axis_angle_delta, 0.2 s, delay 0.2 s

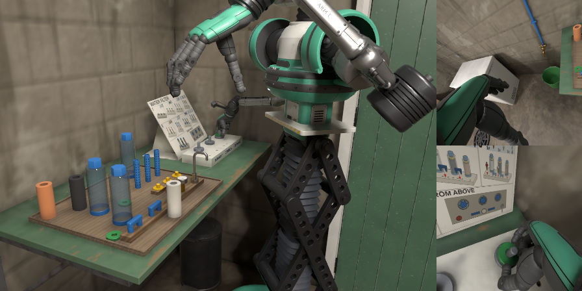R 89 -669 51, 19 5 -98, 1 -100 -5, 26, tips 15 18 106, 16 76 108, 6 43 67, -10 41 59, -22 41 54. L 418 426 462, 0 0 -100, -100 0 0, 96, tips 15 12 123, 21 -106 124, 4 -106 125, -13 -107 122, -28 -104 102. Base. Camera 558 997 542, -26 -92 -30, -96 27 1

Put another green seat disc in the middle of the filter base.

right position: 2.3 2.7 3.4; rotation: -0.02 -0.01 1.00 3.6; gripper: 3.1; thumb: 0.1 -0.3 0.2; index: -0.1 0.3 0.1; middle: 0.0 0.0 0.5; ring: 0.0 -0.2 0.3; little: 0.1 -0.1 0.4
left position: 0.0 0.0 0.0
base: 0.0 0.0 0.0
